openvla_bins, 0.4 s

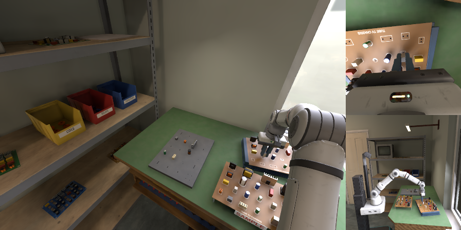R 484 205 788, 0 84 54, -95 -17 27, 11. Base. Camera 659, 0 -84 -54

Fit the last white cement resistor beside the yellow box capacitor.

128 134 132 128 126 127 1 128 128 128
